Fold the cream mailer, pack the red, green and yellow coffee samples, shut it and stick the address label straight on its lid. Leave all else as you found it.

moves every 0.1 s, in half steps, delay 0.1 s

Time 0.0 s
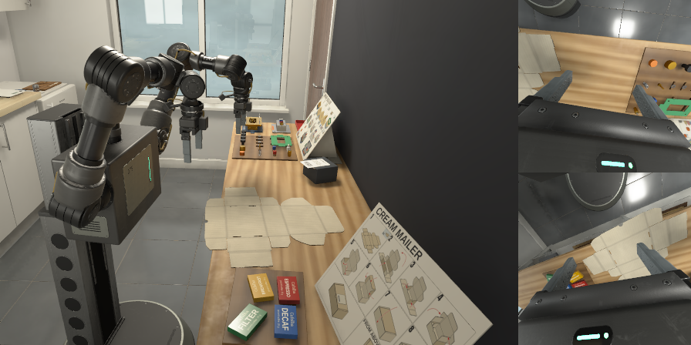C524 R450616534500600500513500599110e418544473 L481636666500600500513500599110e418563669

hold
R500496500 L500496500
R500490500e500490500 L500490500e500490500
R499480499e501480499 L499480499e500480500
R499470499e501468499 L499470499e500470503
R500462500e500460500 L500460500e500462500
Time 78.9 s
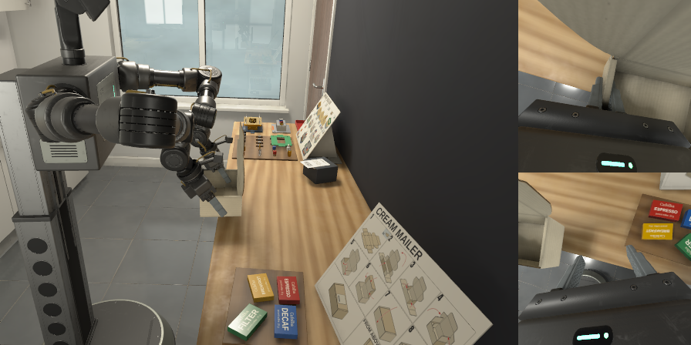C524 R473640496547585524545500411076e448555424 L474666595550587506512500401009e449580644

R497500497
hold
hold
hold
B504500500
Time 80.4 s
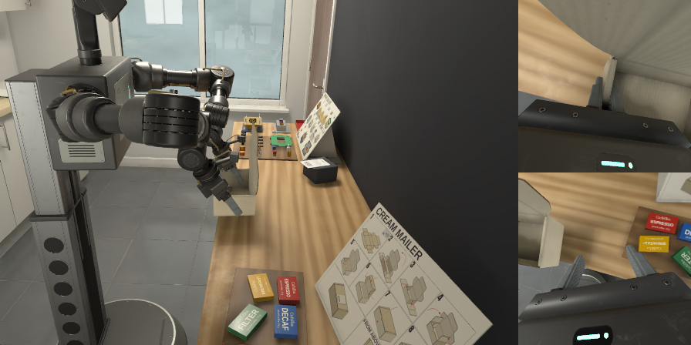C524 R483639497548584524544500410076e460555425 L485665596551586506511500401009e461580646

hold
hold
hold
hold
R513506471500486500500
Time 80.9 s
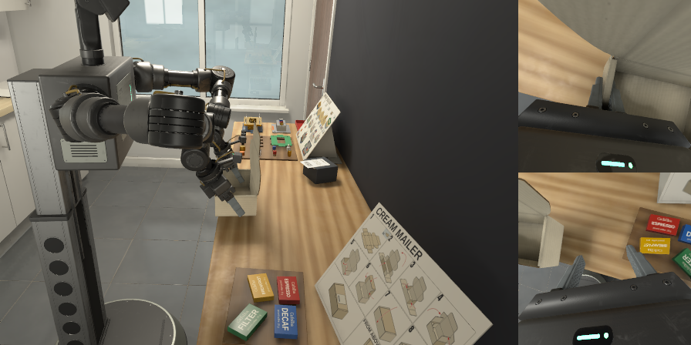C524 R485640497548585524545500411076e461555425 L486666596550586506512500401009e461580646

R529512440499470501500
R531514417501464501500
R525510414503464500500
R526508420503464497500
R527510427500464497500
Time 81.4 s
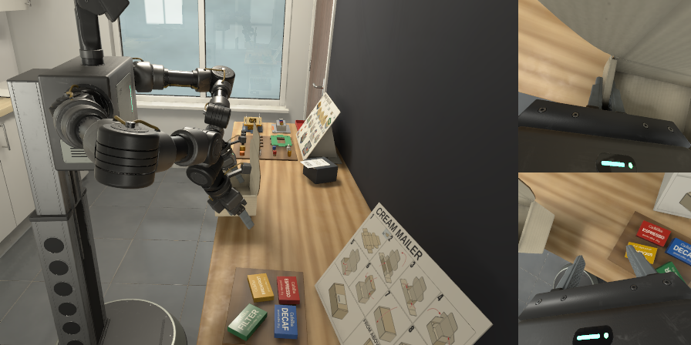C524 R491643482540585534564501423076e440565405 L487666596550587506512500401009e461580646

R532510428499464499500
R530512424500464500500e474498487
R527512421500466500500e487496493
R527510421499466499500
R526512423499464499500
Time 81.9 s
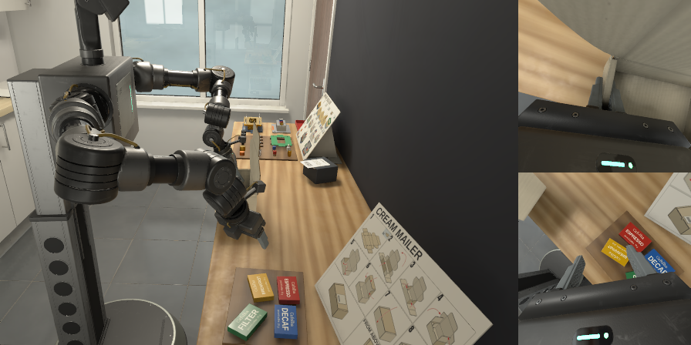C524 R499646460526585546587500451076e430568398 L487666596550587506512500401009e461580646

R527512424500464500500
R529514423500464500500
R528514420500464500500
R527512421499464501500
R524510427499468499500
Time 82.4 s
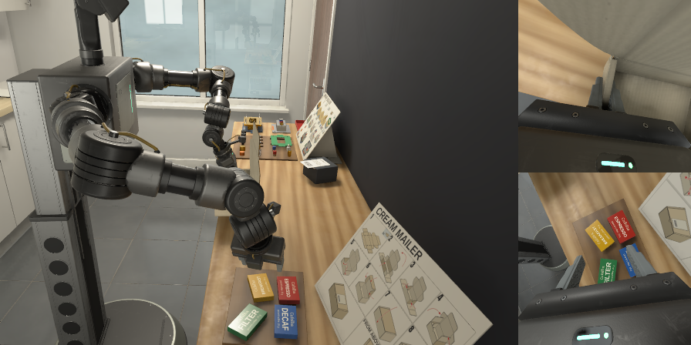C524 R506649441511584553598501479076e438567403 L487666596550586506512500401009e461580646

R517504456499480499500
hold
hold
R499500499
hold
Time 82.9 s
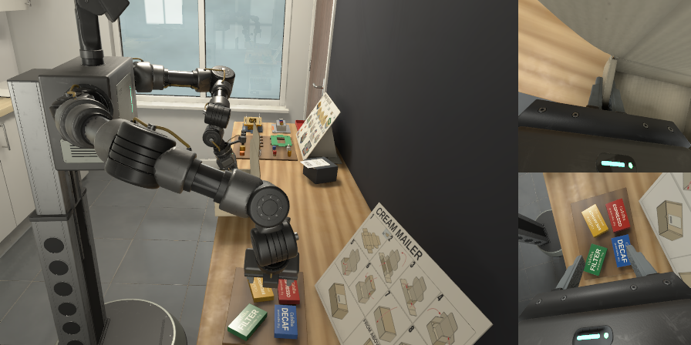C524 R509650431503585553600500494076e448566410 L487666596550587506512500401009e461580646

hold
hold
hold
R499498504
hold
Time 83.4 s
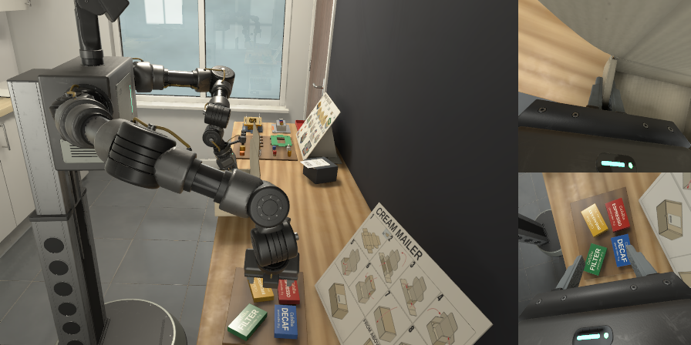C524 R510650431503585553600500494076e448566410 L487666596550587506512500401009e461580646

R500498503
hold
hold
hold
R515522525492498500500
R529544549484494499500
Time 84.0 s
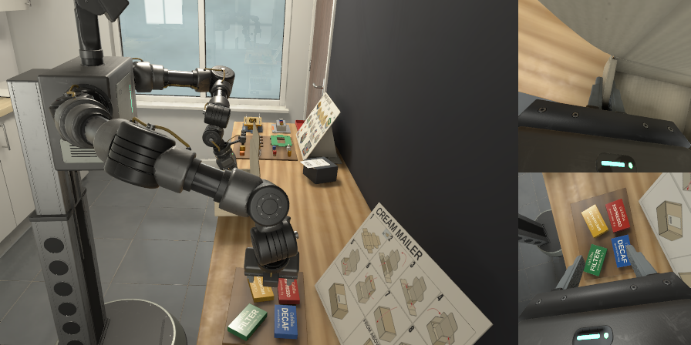C524 R511652433503586551600500495076e449566411 L486666596550586506512500401009e461580646

R536554561482494499500
R536552558480494501500
R534550557480494501500
R534550557482496499500
R533552558482496499500
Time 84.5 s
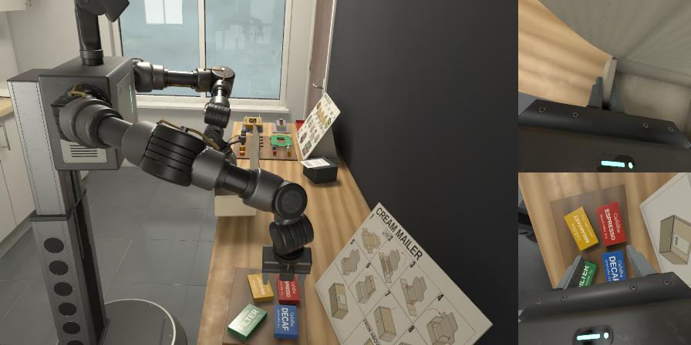C524 R520666448500593536600500500076e462571424 L487666596550587506512500401009e461580646

R532548554482494499500
R520530535
R507510512496500499500
hold
hold
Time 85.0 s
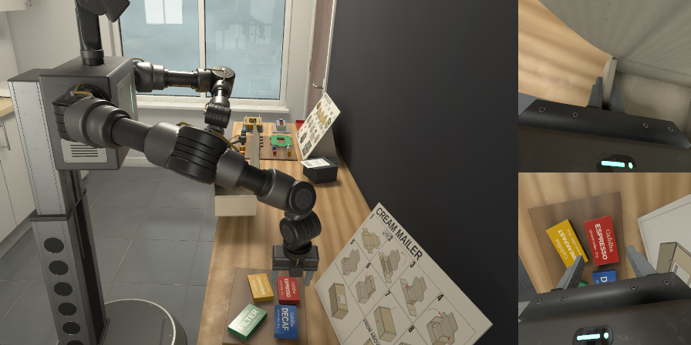C524 R525673456499596527600500503076e469575433 L487666597550587506512500401009e461580646

hold
hold
hold
hold
R500498497
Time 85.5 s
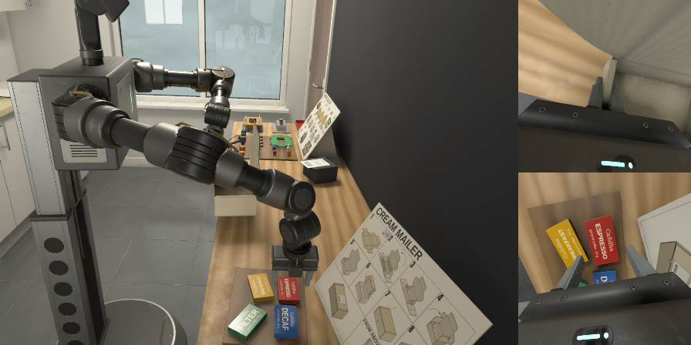C524 R525673456499596527600500503076e468575433 L487666596550587506512500401009e461580646

hold
R500500500
hold
R499514501500500500487
R501538501
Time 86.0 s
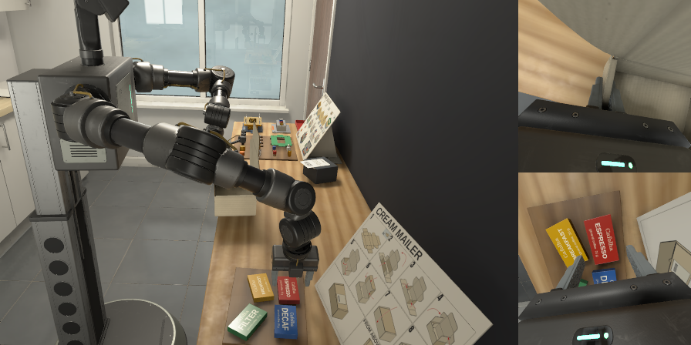C524 R525673456499596528600500502076e469575433 L487666596550587506512500401009e461580646

R501550501
R501548501
R500532500
R500514500
hold
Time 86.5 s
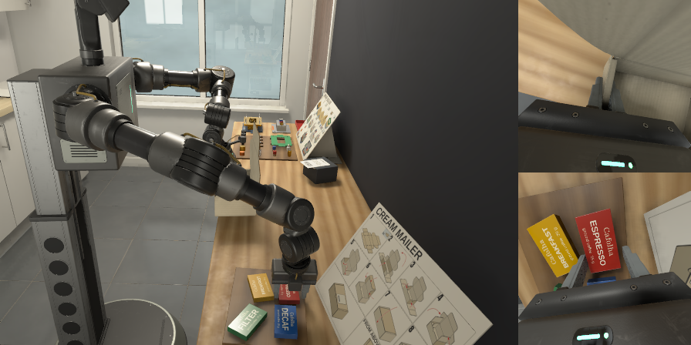C524 R525684456499596528600500502063e470583436 L487666596550587506512500401009e461580646

hold
R499498501500500500489
hold
hold
hold
hold
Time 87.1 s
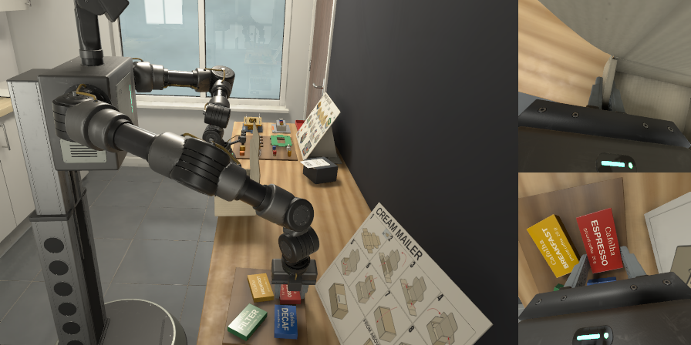C524 R525683456499596528600500502055e470582436 L487666596550587506512500401009e461580646

hold
R500500500500500500496
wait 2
R499478499
R497454500
R495424506
R485406516
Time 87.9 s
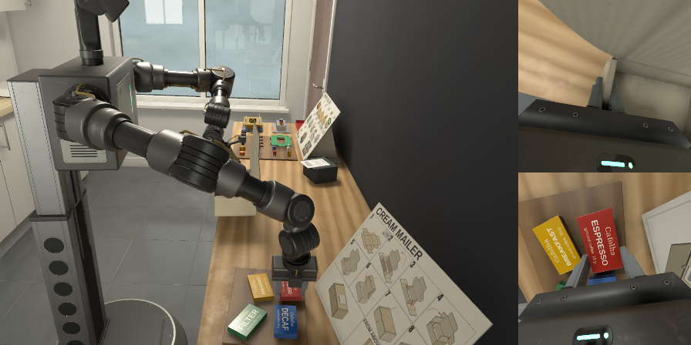C524 R525677456499596527600500502054e469576433 L487666596550587506512500401009e461580646

R471402531500498500500
R459410544e475434471
R452424557501496501500
R444436568
R442448577
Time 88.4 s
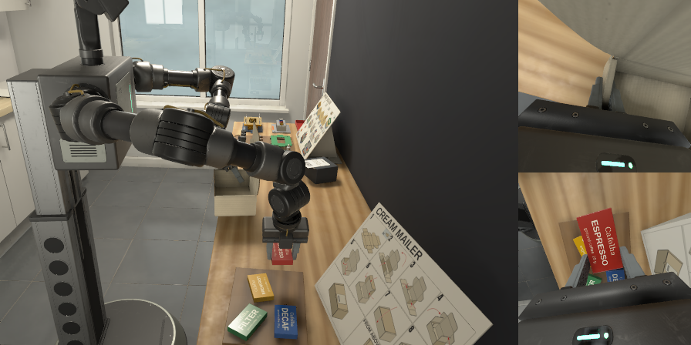C524 R515654467499596528600499504054e462561425 L487666596550587506512500401009e461580646

R440458581500498503500
R442468585499496501500
R445472591500496500500
R445476594
R448482594501498501500e521482533
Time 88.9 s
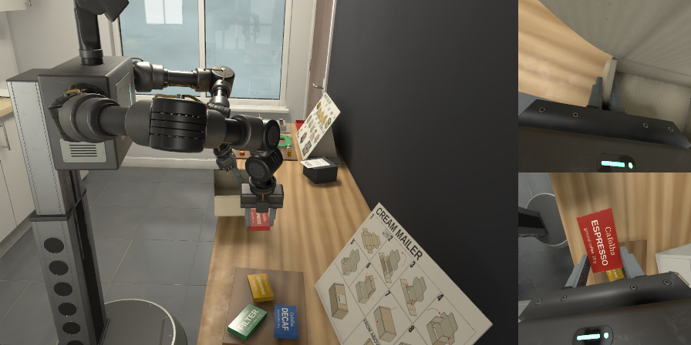C524 R500644489499596527600500506054e463556428 L487666596550587506512500401009e461580646

R449488595501496501500
R454490599
R458492600
R461494600500498500500
R464498603500496500500
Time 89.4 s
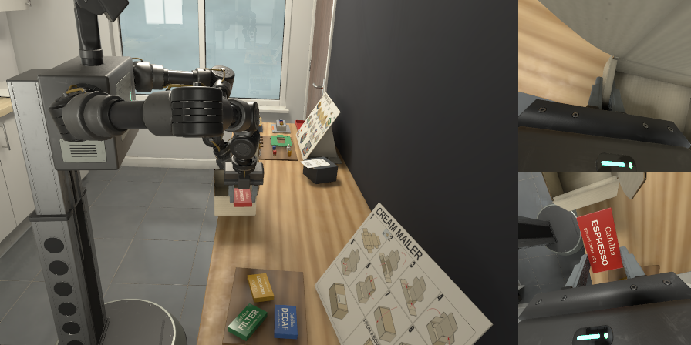C524 R488641515498596527600500508054e472554444 L487666596550587506512500401009e461580646

R468502604
R475504606e531500595
R481508605501498501500e526500601
R487512605
R491518604501498499500
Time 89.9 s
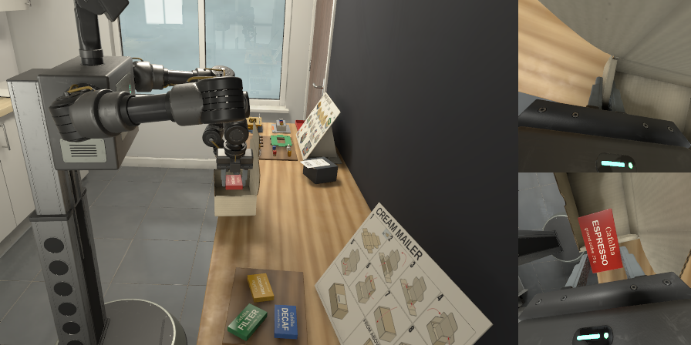C524 R481643544496596527599501511054e480554470 L487666596550587506512500401009e461580646

R499532598
R506550585
R506566549
R505578515
R503580497
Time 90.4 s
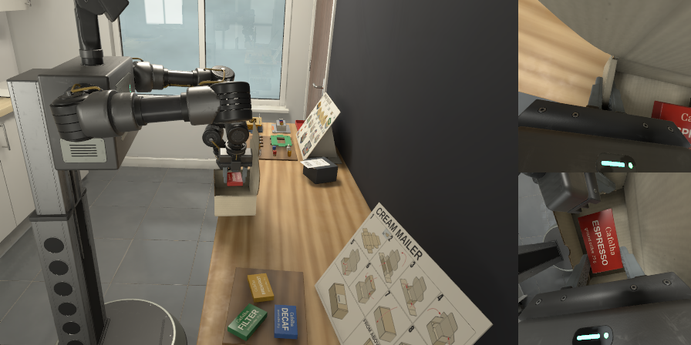C524 R481655564497596527599500511054e483566488 L487666597550587506512500401009e461580646

R500576494
R500556497
R500532500500500500512
R499512501
hold
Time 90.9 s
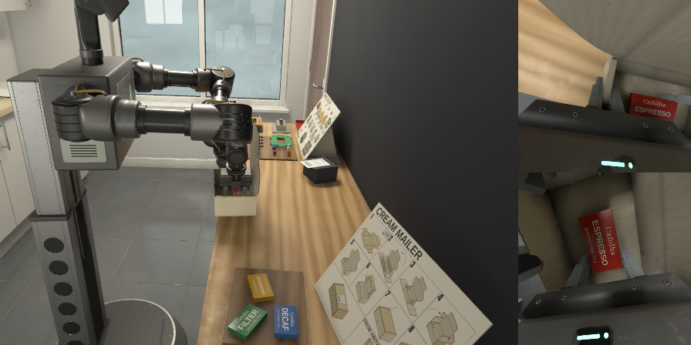C524 R482670564497596528599500511054e483575489 L487666596550587506512500401009e461580646

hold
hold
R500500500
hold
R500500500
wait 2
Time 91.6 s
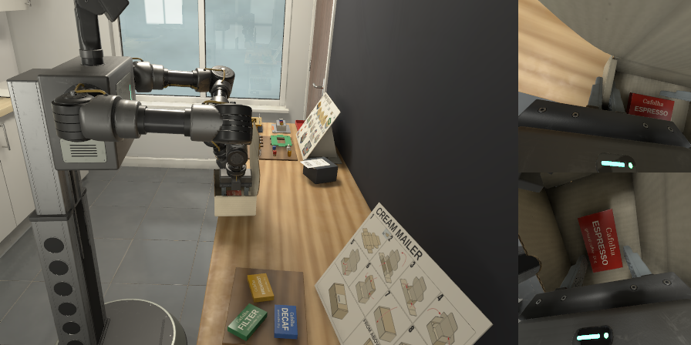C524 R481670564497596528599500511066e483576490 L487666596550587506512500401009e461580646

hold
hold
R499500499
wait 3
R500460500e500464497
R500422500
R500404500
R497408494
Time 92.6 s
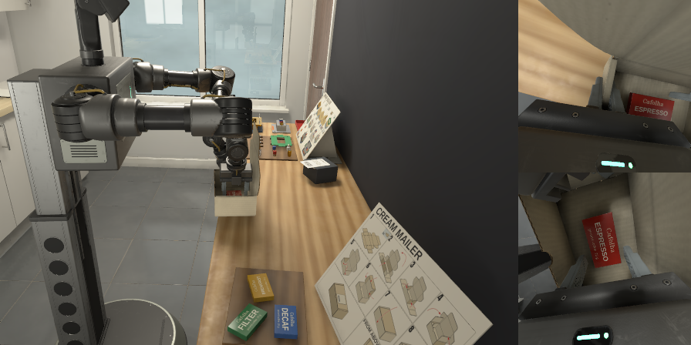C524 R482663564497596528599500511066e483569489 L487666596550587506512500401009e461580646

R493418469
R488434440500502500503
R490454414500508500500
R493472403499512501500
R495484400499514501500e483482404
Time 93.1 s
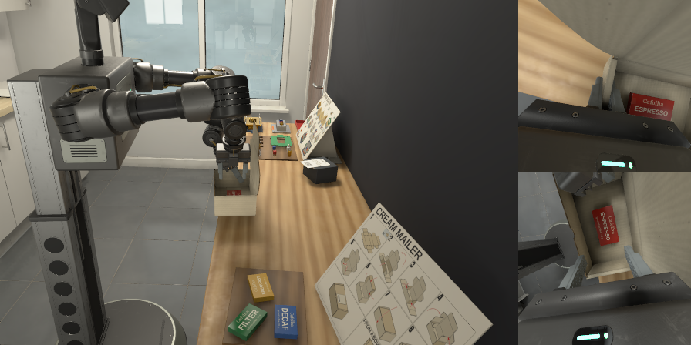C524 R479642550498596528600500507069e480554470 L487666596550587506512500401009e461580646

R498492400500514500500e477488402
R501496400500514500500
R502498398499514501500
R505500398499514501503
R505502398500514500504
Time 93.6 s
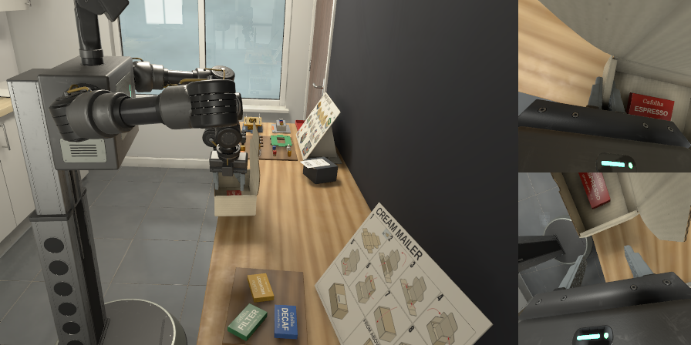C524 R479640523502596528600500494069e472553443 L487666596550587506512500401009e461580646

R508504398500514500500e449508408
R509504399500514500500e443504411
R511506401500514500500
R511510401499514501500
R512512399499514501500
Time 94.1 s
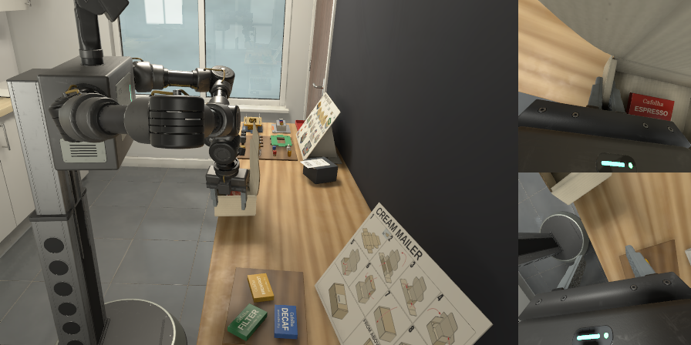C524 R482642496505596528598500481073e457557420 L487666596550586506512500401009e461580646

R515512399500516500503
R516514400499516499500
R516516400499514499500
R518520402500514500500e446514461
R518522402500514500500
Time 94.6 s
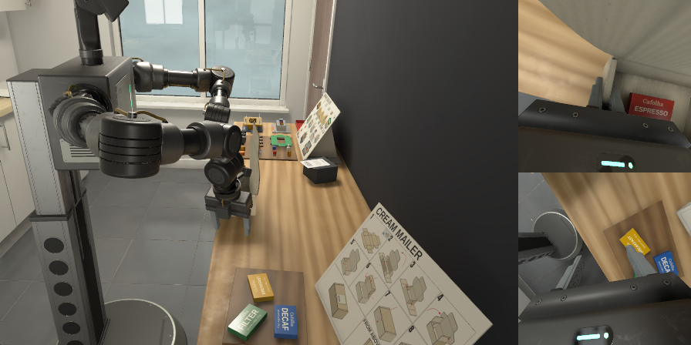C524 R486646469509596527595500468076e440562405 L487666596550586506512500401009e461580646

R519524403499514499500
R521530404497516500500
R521536407499516501500
R521542410500514500500
R521550416499514499500
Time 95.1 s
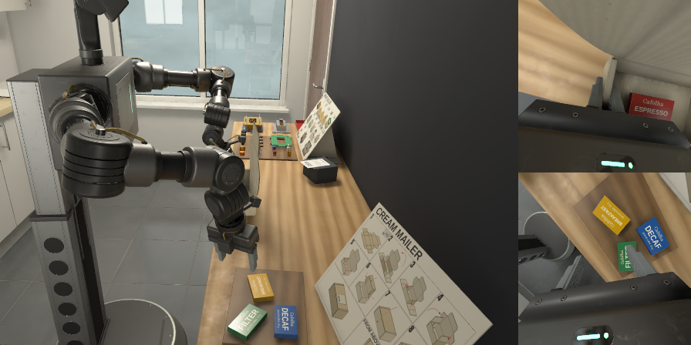C524 R491654443512596525590501455076e431568399 L487666596550586506512500401009e461580646

R519560424499514499500
R515576440499512499500
R510580460e519522506
R506552481
R503518497
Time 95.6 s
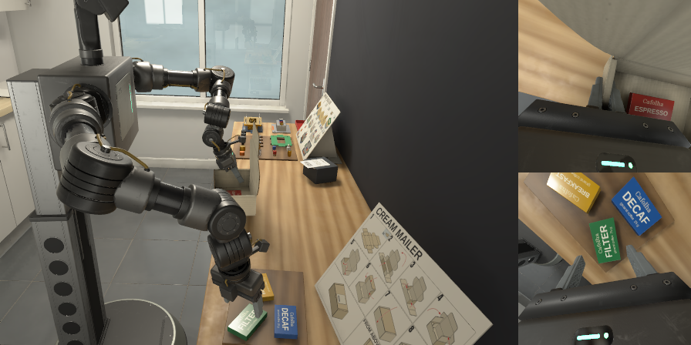C524 R495672427514596523585500448076e433573400 L487666596550586506512500401009e461580646

hold
R499498501500502500500
hold
hold
hold
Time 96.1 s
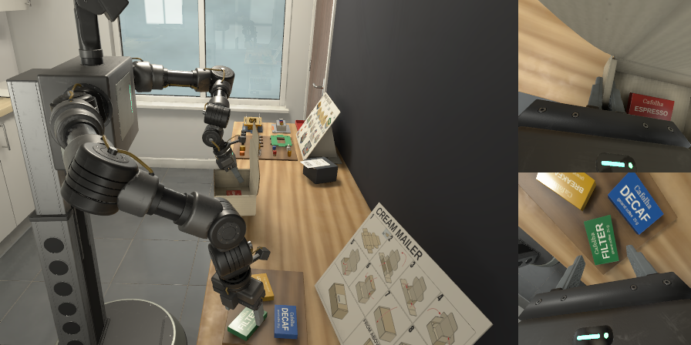C524 R495673427514596523585500447076e433573400 L486666596550586506512500401009e461580646

hold
R499524501500500500495
R497548500e507528507
R497554500
R500542500
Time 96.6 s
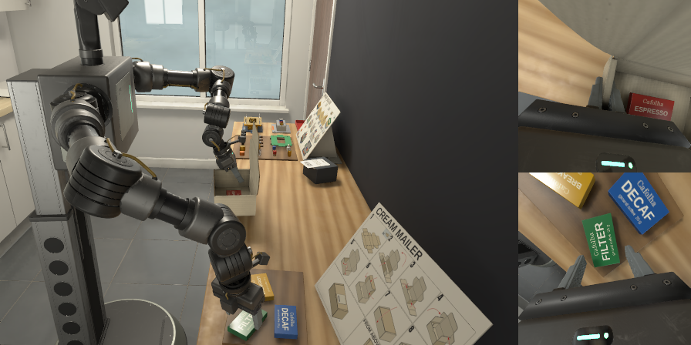C524 R495679427514596523585500447071e435578401 L486666596550586506512500401009e461580646

R500522500
hold
hold
R500498500500500500480
hold
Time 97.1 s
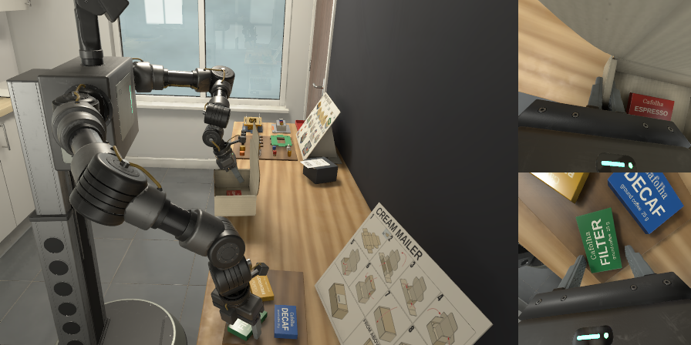C524 R495683427514596523585500447071e436579401 L487666596550586506512500401009e461580646

hold
hold
hold
hold
R500500500500500500496
hold
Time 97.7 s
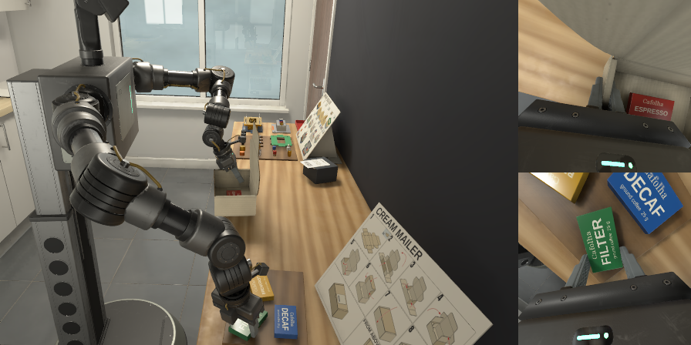C524 R495683427514596524585501447054e436579402 L487666596550587506512500401009e461580646

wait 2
R499478501
R499454501
R498426511500498500500
R494408521500494500500
R489406539500490500500
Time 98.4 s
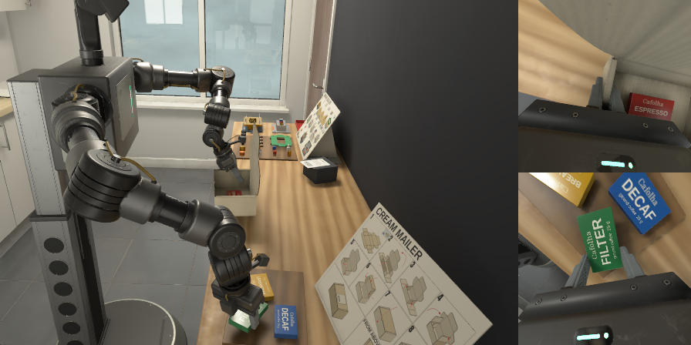C524 R495672428514596524585500448054e431574399 L487666596550587506512500401009e461580646

R485416557500486500500
R481428576500484500500
R479440584501484501500e515474511
R479452590500484503500e526474513
R478460597501484501500e533476520
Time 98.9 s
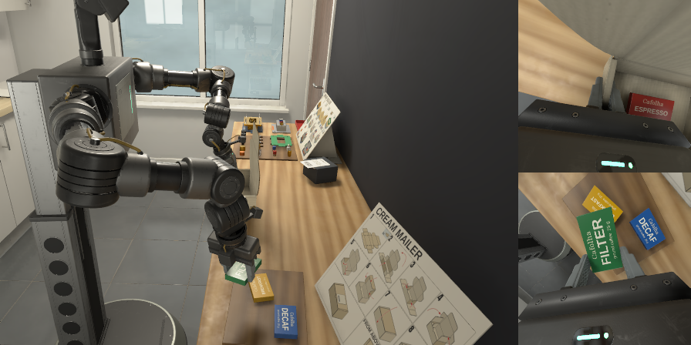C524 R491652446512596525591500459054e433567400 L487666596550586506512500401009e461580646

R479468598500486500500
R479472598500486500500
R481476600501484501500
R481480603501484501500
R482484604500484500500
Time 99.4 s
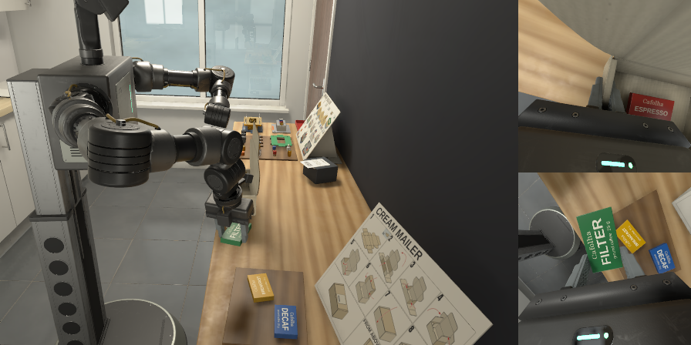C524 R485645472507596526596500472054e445562408 L487666596550586506512500401009e461580646

R484486602500484500500e564478560
R485488604501484501500e564478566
R486490602501486501500e563482573
R486494602501486499500e562488580
R488496604501484499500e559490583
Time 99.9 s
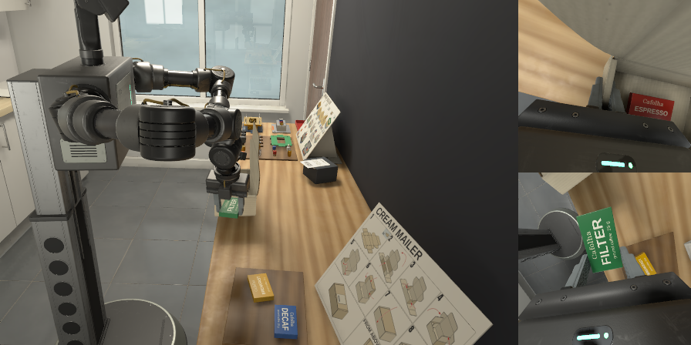C524 R481642500504596527599500486054e463557427 L487666596550587506512500401009e461580646

R489498605500484500500e558492593
R492498605500486500500e553494596
R494500604500486500500e546496598
R495502602501484499500e539500596
R496506603503484500500e533504597
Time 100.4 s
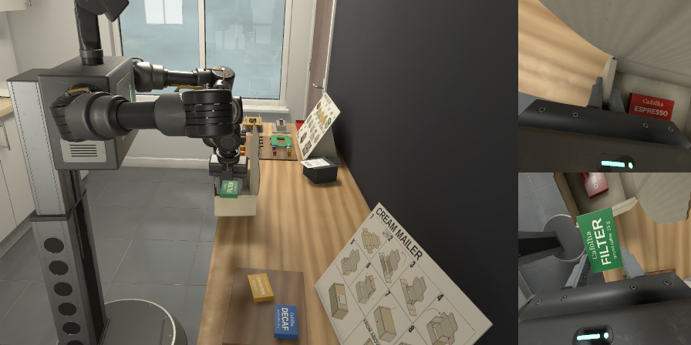C524 R479641525500596527600500499054e474556448 L487666596550587506512500401009e461580646

R499508603501486501500
R502512603500488500500
R505518600501490499500
R510532594
R513546580
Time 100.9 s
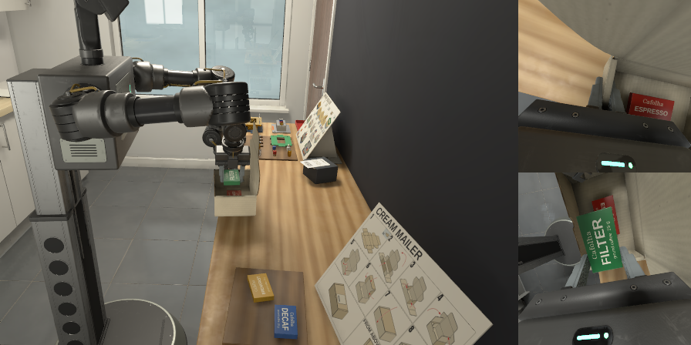C524 R480645555496596527599500512054e482560480 L487666596550587506512500401009e461580646

R509558546
R505562515
R501564499
R498562496
R500546497
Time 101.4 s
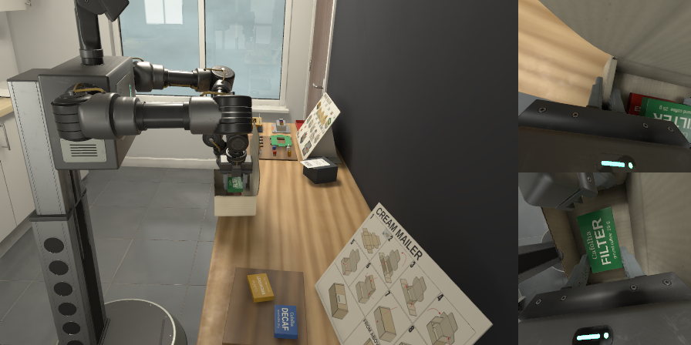C524 R481661564497596528599500512054e483573488 L487666596550587506512500401009e461580646

R500528500499500499512
R500512500
hold
hold
hold
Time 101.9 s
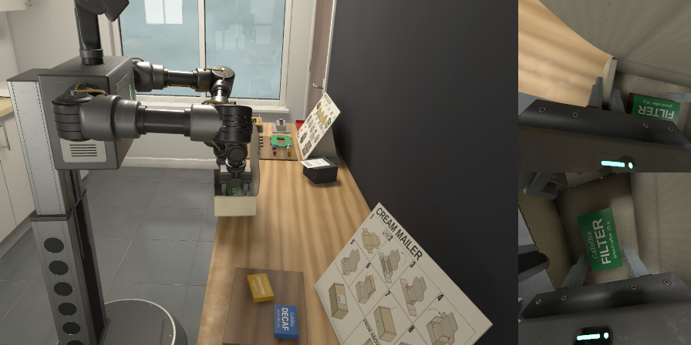C524 R481667564497596527599500512066e483575488 L487666596550586506512500401009e461580646

hold
hold
R500468500e500472497
R500438500e501446493
R500422500
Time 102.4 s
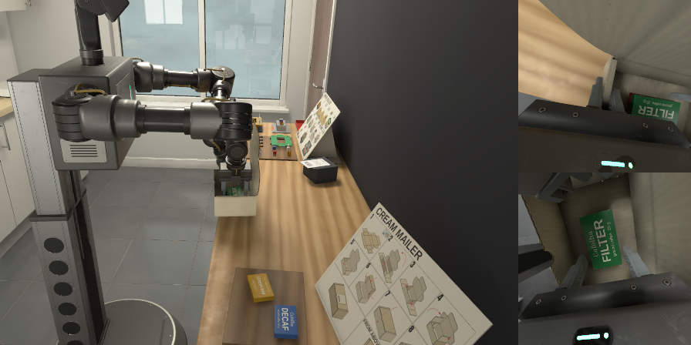C524 R482660563497596527599500512066e483570488 L487666596550587506512500401009e461580646

R497424494
R493430466
R489436435500500503503
R491452410501498501500
R497470395500496500504
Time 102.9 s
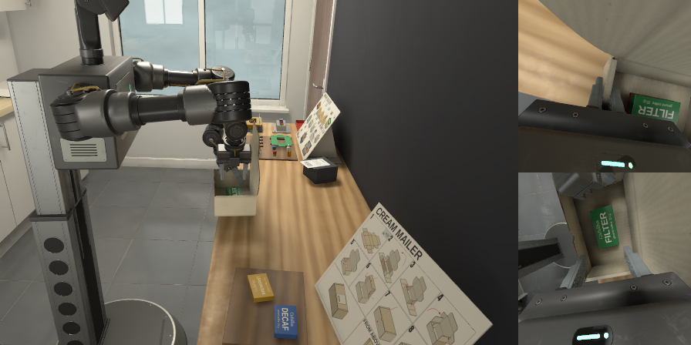C524 R480643552497596528599500512067e481557474 L487666597550587506512500401009e461580646

R503484391
R506492394499498501500
R511498395499496501500
R515502391500496500503e461498401
R519504392
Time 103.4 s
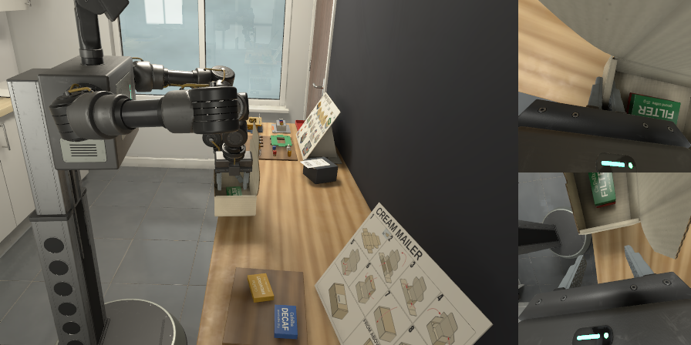C524 R482641526496596527599500515073e476556451 L487666596550587506512500401009e461580646

R520506393500498500500
R526510396499498501500
R529514396499498501503
R533518400500496500500
R535520401e463508452
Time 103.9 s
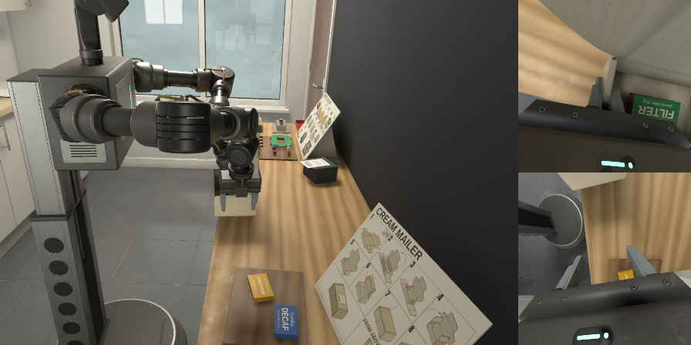C524 R489644495495596528598500518076e462559425 L487666596550586506512500401009e461580646

R538526401499498499500
R539530405499498499500
R541538409
R544546412500498500500
R544558421500496500500
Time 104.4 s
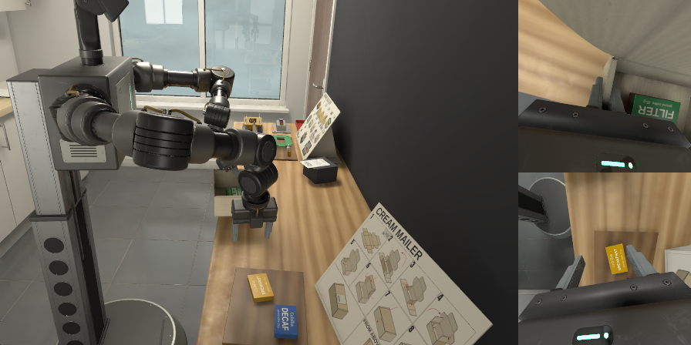C524 R500653470494596528598500520076e456563418 L487666596550586506512500401009e461580646

R539570429
R529584451499498499500
R520590470
R509558487
R503522497499500499500
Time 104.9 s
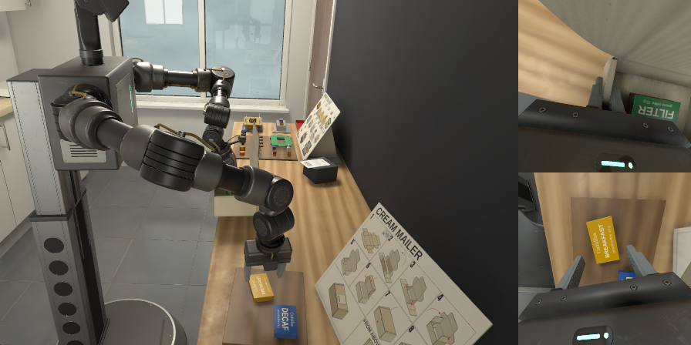C524 R507672457493596527598501521076e459572420 L487666596550587506512500401009e461580646

hold
hold
hold
hold
hold
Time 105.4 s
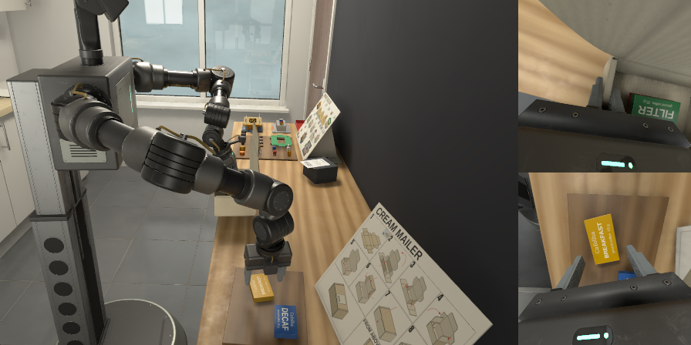C524 R507673457494596527598500521076e460574421 L487666596550586506512500401009e461580646

R501498501
hold
hold
hold
R500524500500500500495
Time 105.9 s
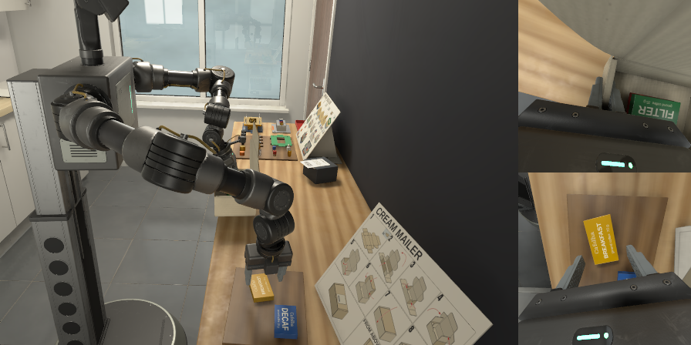C524 R507673458494596527598500521076e460574421 L487666596550586506512500401009e461580646

R499548501
R499554501
R500542500
R500522500
hold
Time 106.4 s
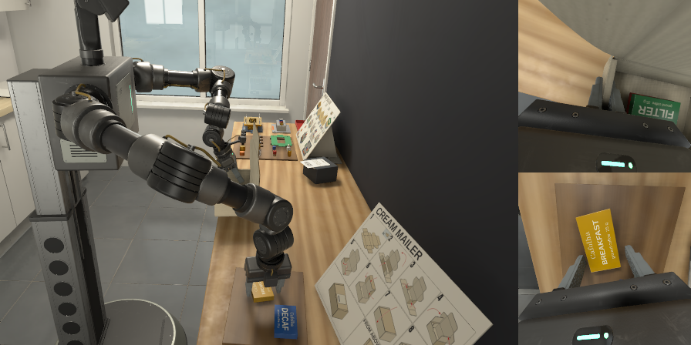C524 R507683458494596527598500522071e461580424 L487666596550587506512500401009e461580646

hold
R499500501500502500480
hold
R500500500500500500500
hold
